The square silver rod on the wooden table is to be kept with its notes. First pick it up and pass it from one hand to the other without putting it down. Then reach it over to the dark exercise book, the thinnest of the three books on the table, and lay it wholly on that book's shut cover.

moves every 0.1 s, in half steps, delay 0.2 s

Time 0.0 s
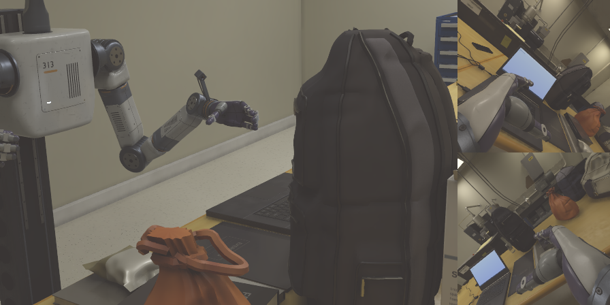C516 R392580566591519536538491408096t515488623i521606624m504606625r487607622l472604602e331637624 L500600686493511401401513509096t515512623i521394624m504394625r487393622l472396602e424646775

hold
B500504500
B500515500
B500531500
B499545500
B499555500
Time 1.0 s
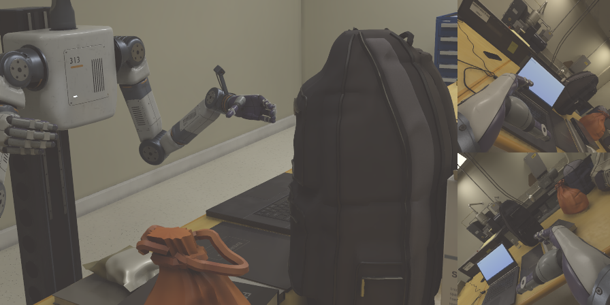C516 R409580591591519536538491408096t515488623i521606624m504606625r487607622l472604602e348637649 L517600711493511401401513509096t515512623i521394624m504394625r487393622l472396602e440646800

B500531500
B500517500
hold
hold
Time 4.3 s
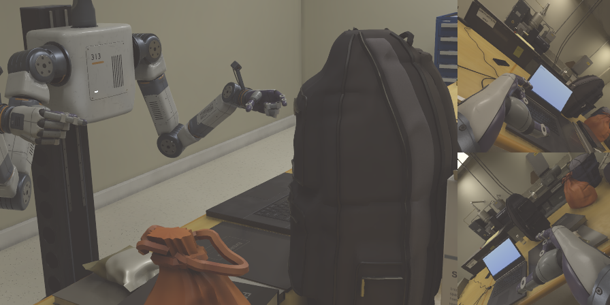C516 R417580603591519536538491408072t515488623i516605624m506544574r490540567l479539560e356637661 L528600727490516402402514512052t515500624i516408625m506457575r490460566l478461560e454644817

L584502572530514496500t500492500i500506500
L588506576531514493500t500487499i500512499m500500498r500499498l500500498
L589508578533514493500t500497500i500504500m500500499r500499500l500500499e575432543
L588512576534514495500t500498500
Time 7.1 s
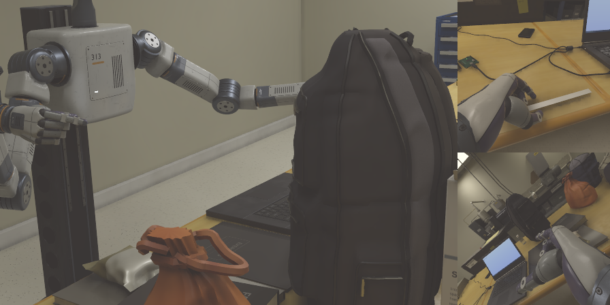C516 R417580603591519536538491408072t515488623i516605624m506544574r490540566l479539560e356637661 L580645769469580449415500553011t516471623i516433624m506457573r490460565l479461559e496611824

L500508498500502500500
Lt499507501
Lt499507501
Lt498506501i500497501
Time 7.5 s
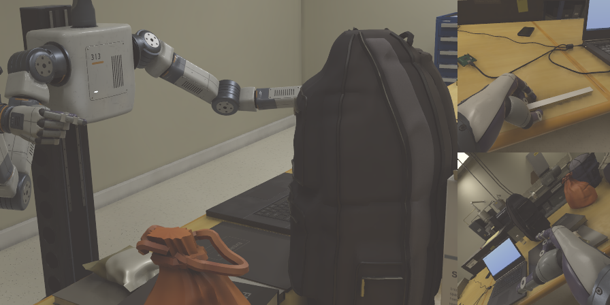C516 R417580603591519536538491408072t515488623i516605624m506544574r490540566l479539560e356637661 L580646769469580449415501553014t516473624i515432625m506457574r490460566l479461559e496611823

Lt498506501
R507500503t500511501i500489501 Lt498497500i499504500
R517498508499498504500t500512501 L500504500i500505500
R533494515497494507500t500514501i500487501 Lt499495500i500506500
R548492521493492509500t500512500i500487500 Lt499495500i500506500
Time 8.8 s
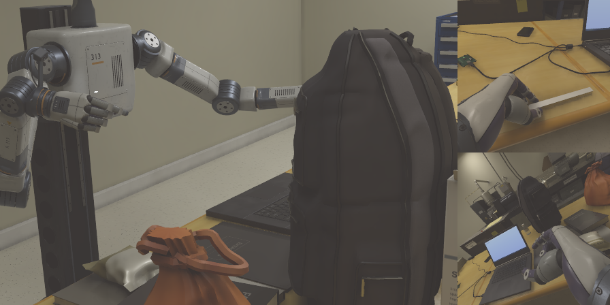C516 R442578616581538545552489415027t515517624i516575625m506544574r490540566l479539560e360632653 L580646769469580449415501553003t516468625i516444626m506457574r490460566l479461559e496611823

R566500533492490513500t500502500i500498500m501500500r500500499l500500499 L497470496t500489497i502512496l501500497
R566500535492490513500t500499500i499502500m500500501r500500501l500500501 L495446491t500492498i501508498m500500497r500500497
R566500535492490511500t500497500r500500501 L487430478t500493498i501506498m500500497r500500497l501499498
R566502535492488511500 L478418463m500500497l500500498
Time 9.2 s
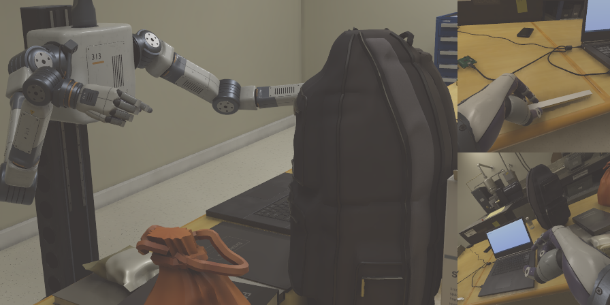C516 R453578621575546548558490419022t515521624i516573625m507544574r490540565l479539559e366628648 L580641768468580450415500553002t515468625i516445626m506457571r490460563l479461557e496610824

R566504533492488513500 L467418444498500502500m500500497r500499498l500499498
R564506533492490513500 L459422429498502502500i502508497r500499498
R566506535492490513500 L451430416496502503500t501491498i502509497m500499498l500499498
R564508535494490511500 L448442411t501490497i501510496m500499498r500499498
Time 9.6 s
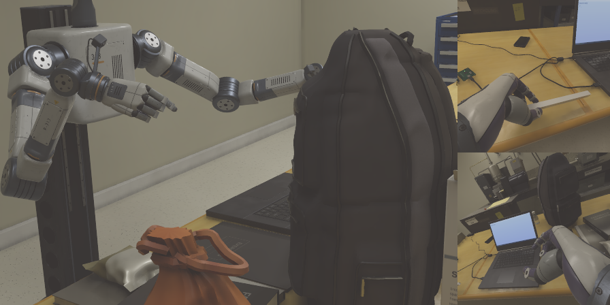C516 R467579629566556550565491425025t515519624i515575625m506544575r490540566l478539560e373623643 L573624757468580450416500554002t515468625i516444626m506457567r490459560l479460554e496609826

R566508535492490511500 L445450405496502503500t501489496i501511496m500500497r500499497l500499498
R564510535492490511500 L445460403t502488496i502512496m500500497
R566510535492490513500 L443464401496502503500t501487496r499499498l500499498
R564514535492490513500 L441470402i502513496m500499498
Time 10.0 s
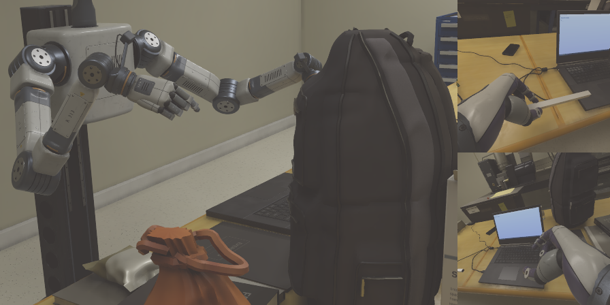C516 R478581635559563552570492430025t515519624i515575625m506544575r490540566l478539560e383619641 L564616741467579449416500554002t516467624i516444626m506456564r490458557l478459552e497611821

R564514535492490513500 L440474400496502503500r499499499
R562518535492490511500 L440480398t501489497i502512496r500499499
R562518535492490511500 L440482396496502501500t501491497i502511496
R562522535492490511500 L440486396t501494499i501507498m500500501
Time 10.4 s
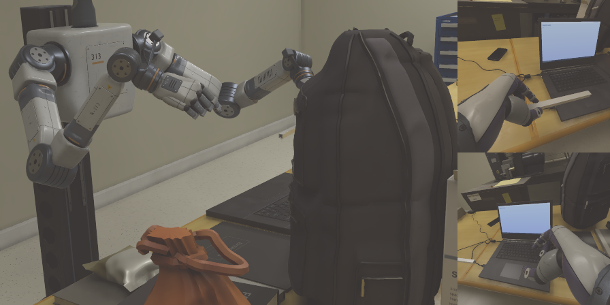C516 R490584642549570552576495435025t515519624i515575625m506544575r490540566l478539560e393615641 L553610722465578448417500555002t516467624i516444626m506455563r490457556l478458551e498613813

R562522535492490513500 L440488398i500506498m500501502r500501501l501501502
R560528535492490513500 L440492398498502502500m500501503r500501502
R556532536494492511500 L440494398496502503500r500501503
R551536533495494507500 L440498398
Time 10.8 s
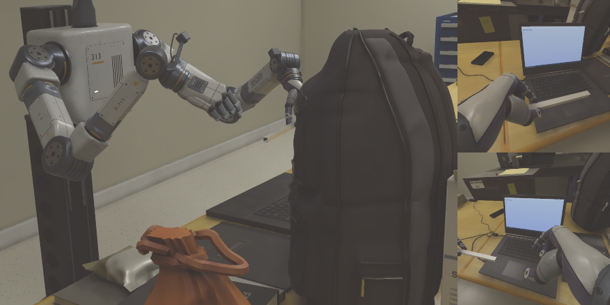C516 R501589648539577551581499441025t515519624i515575625m506544575r490540566l478539560e403611643 L541608702464577447417500556003t516468625i516444626m506456564r490458557l479459552e498615801

R545538530496496503500 L443500403
R536540527 L448500413498500500500
R525538520 L459502431
R514530514 L470500450
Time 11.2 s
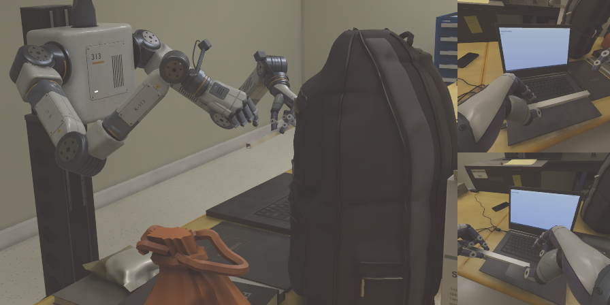C516 R511597655535579550583500444025t515519624i515575625m506544575r490540566l478539560e408611647 L529608682463576446417500556003t516468625i516444626m506456566r490458559l479459553e497616787

R507518507 L483500470m500500501l500500501
L492500487
hold
hold
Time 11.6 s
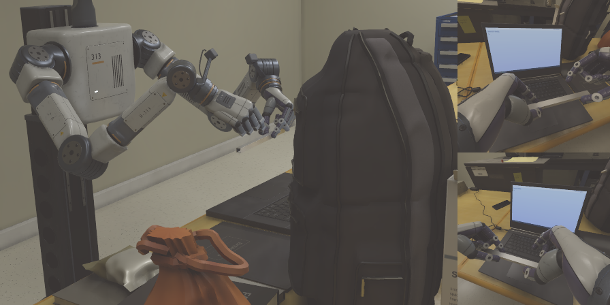C516 R512601656535579550582500443025t515519624i515575625m506544575r490540566l478539560e408613649 L526608676463576446417500556003t516468625i516444626m506456566r490458559l479459553e496616782

hold
R501510504t500505500i500496500
R503522510
R506534511t500505500i500496500
R506536511502500500500t500504500i500496500
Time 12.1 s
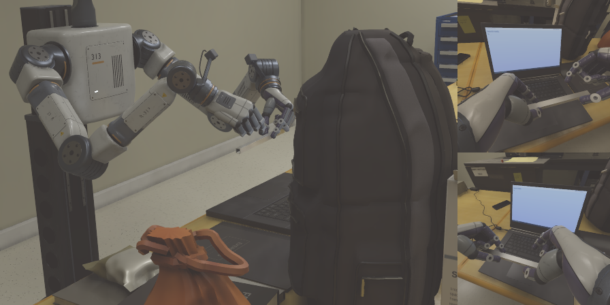C516 R512602656535579550582500443023t515521624i515573625m506544575r490540566l478539560e408614649 L526608676463576446417500556003t516468625i516444626m506456566r490458559l478459554e496616782

R503530508i500496500
R503520504t500503500i500496500
R500510500t500503500i500495500
Rt500503500
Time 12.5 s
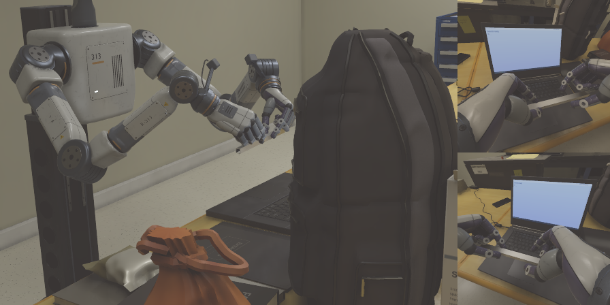C516 R513608658535579551582500443015t515526624i515568625m506544575r490540566l478539560e407617651 L526608676463576446417500556003t516468625i516444626m506456566r490458559l478459554e496616782

Rt500503500i500495500
Rt500503500i500495500
Rt500504500i500495500
Ri500495500
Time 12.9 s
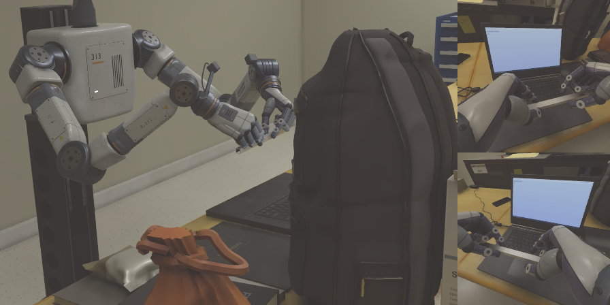C516 R513609658535579551582500443009t515529624i515563625m506544575r490540566l478539560e406617651 L526608676463576446417500556003t516468625i516444626m506456566r490458559l478459554e496616782

Rt500498500i501495500
Ri501495500
Ri501494500
Ri500494500 Lt500491497i501508497
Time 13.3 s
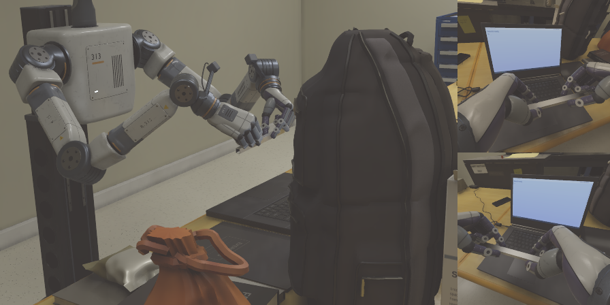C516 R513609658535579551582500443005t515531624i516558626m506544575r490540566l478539560e406617651 L526608676463576446417500556003t516468625i516444626m506456566r490458559l478459554e496616782

Rt500504499i500496498m500500499l501500499 Lt501490497i502509497m500500499r500500499l500500499
Rt500509498i501493496m500500497r500501498l501500498 Lm500500498r500499498
Rt501513497i502491495r500500497l501500497 L500500500502500500500t501495499i501504499m500500499r500500499
Rm500500497r500500497 L500498500504500499500t500500501i499500500m500500501r500500501l500500501
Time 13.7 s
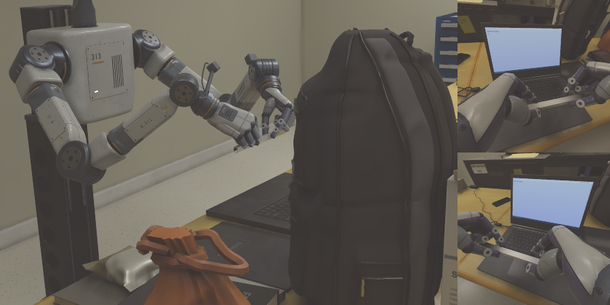C516 R513608658535579551582500443005t515529624i516554626m506544574r490540566l479539559e406617651 L526608676463576446418500557002t516468624i516445626m506456566r490458559l478459553e496616782

Rt501510498m500500497r500500497l501500497 L500498500506500497500t500503500i499498500
Rm500500497r500500497 L500498498505500495500t500504500i499496500
Rm500500497r500500497l500500498 L500492502505500495500t500510499i499487499m500500502r500501502l500500501
Rm500500497r500500497l500500498 L503480506t500520499i499477499m500500502r500500502l501502503
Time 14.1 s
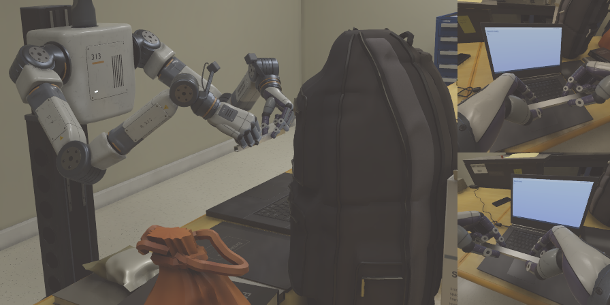C516 R513609658535579551582500443003t515531624i517554625m506544570r490540562l479539556e406617651 L526608676464577448418500557005t516470625i516443626m506456566r490458559l478459554e496615781

R495500495500502500500 L509466519500500500500t500519499i500476499m500499503r500500503l501501504
R487500484500506500500t501510497m500500497r500501497l500501498 L515454532498500502500t500512500m500499503r500500503l501501504
R475500467500514500500 L520452552496500503500i500494500m500501505l500500502
R462498451500520498500m500500497l500501498 L524456563r500500502l500500502e519484546
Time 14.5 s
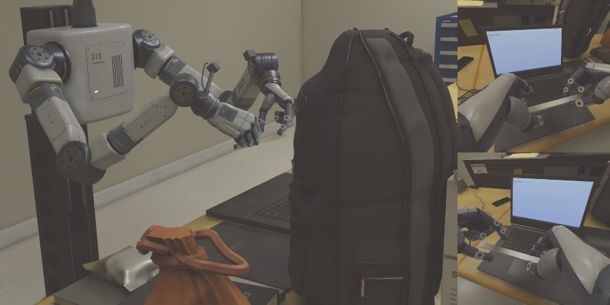C516 R512609657536579550582500442003t515531624i517554625m506544567r490540559l479540553e405618651 L527603679465578449417500556038t516490624i515417625m506455570r490458563l479460558e498612782

R447500433500528498500 L525466575498500502500m500501503r500500502
R437502416502534498500m500501498r500501499l500501499 L528472579496500503500
R431502405502538498500 L526482577r500501501
R431504401502538498500 L525488569
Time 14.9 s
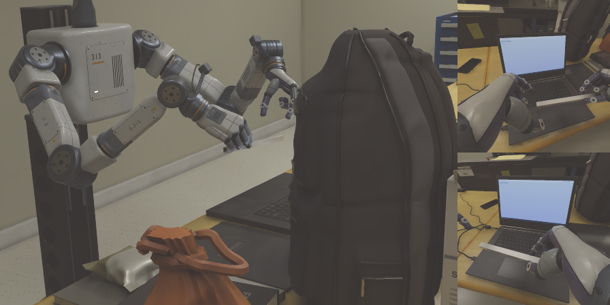C516 R503609645545578544570499429003t515531624i517554625m506544564r490541557l478541551e397620648 L532595693464577447417500556039t516491625i515416625m506456574r490459565l479460559e501610792

R434506399502540500500r499501499 L520490556498502502500
R440508400502538500500 L514494538
R446508397500540498500 L509498523
R451510392500540498500 L504500512
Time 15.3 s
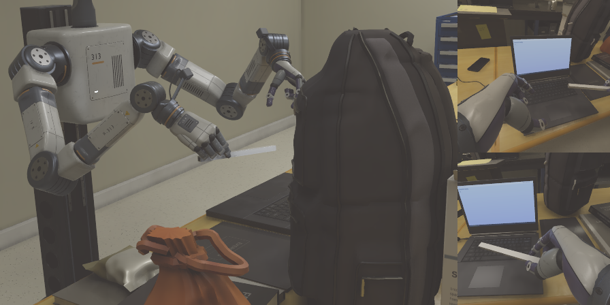C516 R491610625555577532550500413003t515531624i517554625m506545563r490542556l478541551e386623646 L536593704463576446418500557039t516491625i515416625m506456574r490459566l479460560e502610800

R459516391500540498500
R471522389502540498500 L500500500
R490532392502538498500
R513542395502540498500
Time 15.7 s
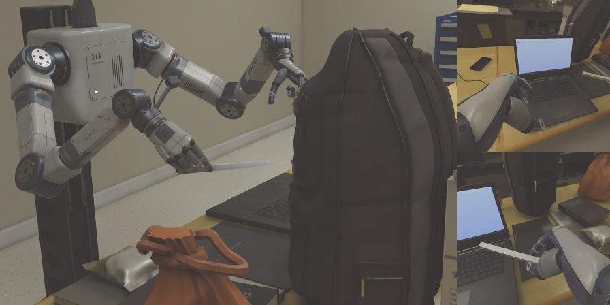C516 R484612607562576518529499404003t515531624i517554625m506545563r490542556l478541551e381623644 L536593705463576446418500557039t516491625i515416625m506456574r490459566l479460560e502610801

R535554408500540500500
R555566425500538500500
R563570446500530500500
R561570463
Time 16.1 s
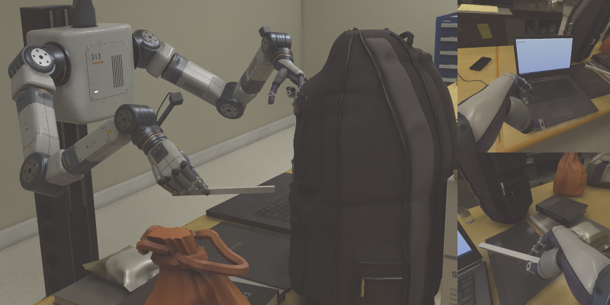C516 R486620587566575503503500400003t515531624i517554625m506545563r490542556l478541551e390622646 L536593705463576446418500557039t516491625i515416625m506456574r490459566l479460560e502610801

R547560475
R532548485498502498500
R519530491t502510497i501491497r500501500
hold
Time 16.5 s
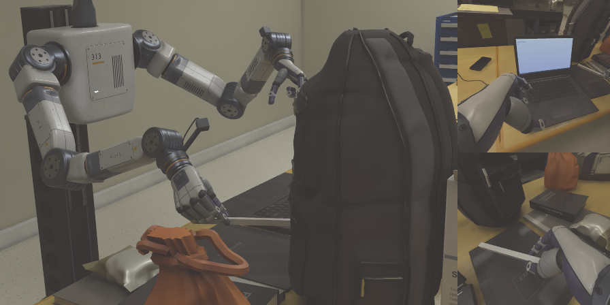C516 R496633579566575496493501400003t515531624i517554625m506545563r490542556l478541551e399620649 L537593705463576446418500557039t516491625i515416625m506456574r490459566l479460560e502610801

hold
hold
R500510502
R500522500500500498500
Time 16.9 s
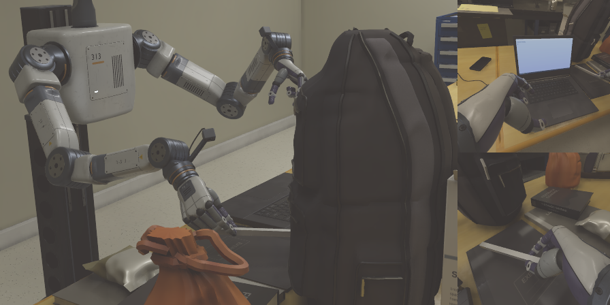C516 R498635578566575495493500400003t516532624i516555625m506545563r490543556l478541551e400620649 L537593705463576446418500557039t516491625i515416625m506456574r490459566l479460560e502610801

R500532500499500496500
R498534500
R500530500499500496500
R500526500
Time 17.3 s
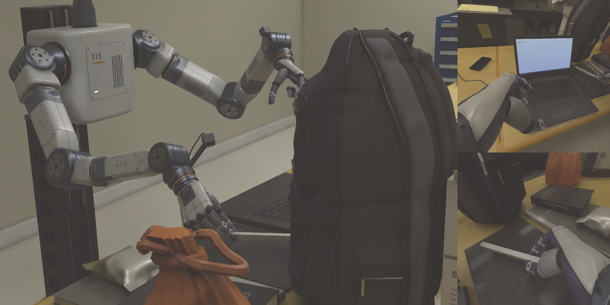C516 R498640578567574495493500400003t516532624i516555625m506545563r490543556l478541551e399622650 L537593705463576446418500557039t516491625i515416625m506456574r490459566l479460560e502610801

R500518500e494502499
R500512502
hold
hold
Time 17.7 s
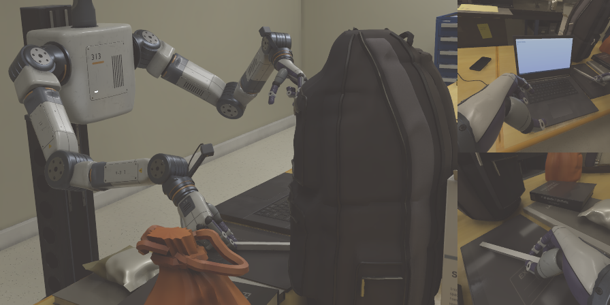C516 R498644578568573495493500400003t516532624i516555625m506545563r490543556l478541551e398622651 L537593705463576446418500557039t516491625i515416625m506456574r490459566l479460560e502610801

R500502500
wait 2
R500502500500500502500t500505499i501495499
R500500500501500504500t499500500i500499500
R502500500501500506500t500498500i500502500
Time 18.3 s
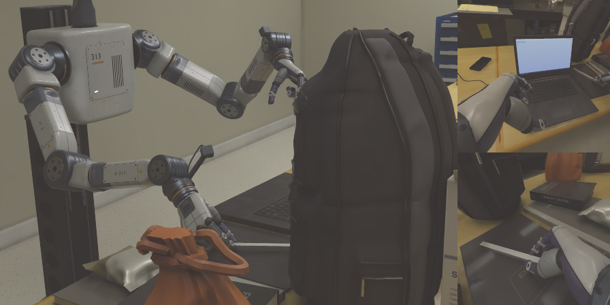C516 R498644578568573495493500400003t516532624i516555625m506545563r490543556l478541551e398622651 L536593705463576446418500557039t516491625i515416625m506456574r490459566l479460560e502610801

R502498500501500506500t500496500i499504500
R500490500t500489500i499515499m500500502r500499502l500499501
R498478500t499476500i499530499m500501504r500499504l500499504
R495458505t499476500i499531499m500500505l500499503
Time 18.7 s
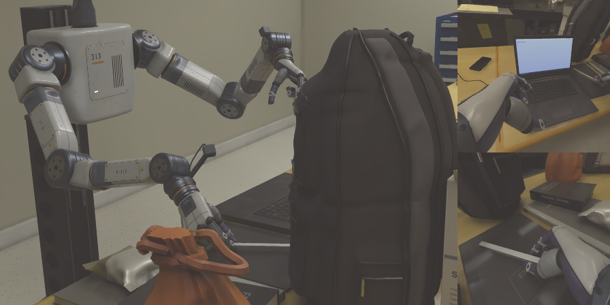C516 R498644578565575495493500400007t516529624i516558625m506545563r490543556l478541551e399621650 L537593705463576446418500557039t516491625i515416625m506456574r490459566l479460560e502610801

R489442510500500498500t499485500i500518500m500498508r500499506l501499505
R475428522t500495500i500505500m500498507r500499505l501499504
R463422534500500498500r500499505l501499504
R451424548500500498500m500500502r500500502
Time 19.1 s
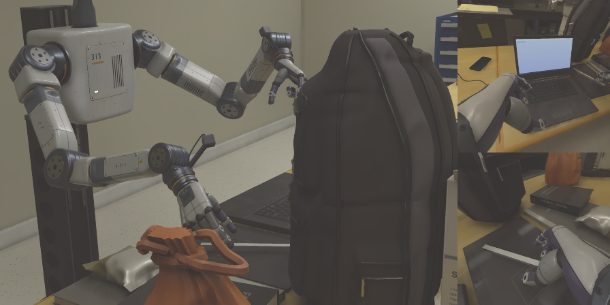C516 R497636580566575495493500400046t515505624i515589625m506544571r490541562l478540556e397621649 L537593705463576446418500557039t516491625i515416625m506456574r490459566l479460560e502610801

R444432555499500496500r500500501e451520497
R443448553r500500501l500500501
R450462546502498498500
R461476536
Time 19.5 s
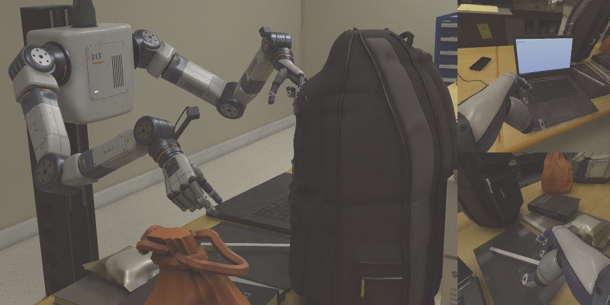C516 R486620590567574494492499400045t515505624i515588625m506543574r490540566l479539559e389625649 L537593705463576446418500557039t516491625i515416625m506456574r490459566l479460560e502610801

R474484526
R486492514
hold
hold
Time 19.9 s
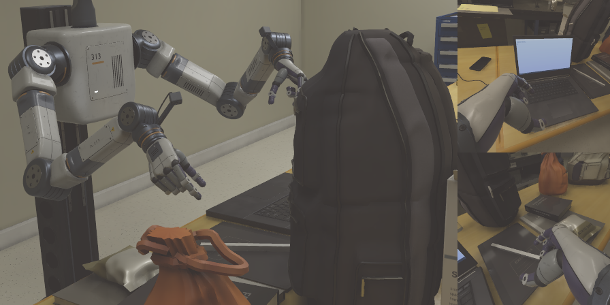C516 R480617595568573495493500400045t515505624i515588625m506543574r490540566l479539560e384627650 L536593705463576446418500557039t516491625i515416625m506456574r490459566l479460560e502610801

R500500500
hold
hold
hold
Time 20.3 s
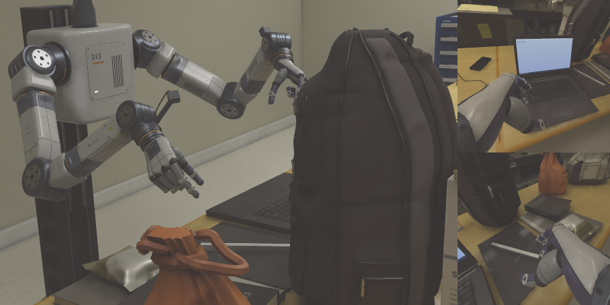C516 R480617596568573495493500400045t515505624i515588625m506543574r490540566l479539560e384627650 L537593705463576446418500557039t516491625i515416625m506456574r490459566l479460560e502610801

hold
hold
hold
hold
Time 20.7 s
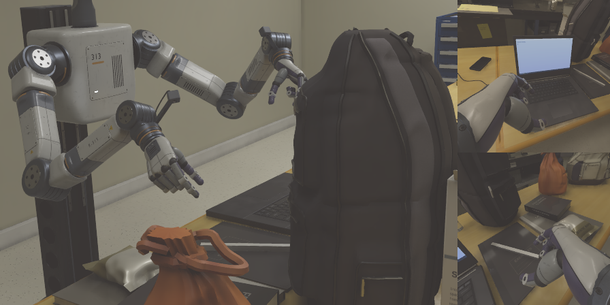C516 R480617596568573495493500400045t515505624i515588625m506543574r490540566l479539560e384627650 L537593705463576446418500557039t516491625i515416625m506456574r490459566l479460560e502610801

done
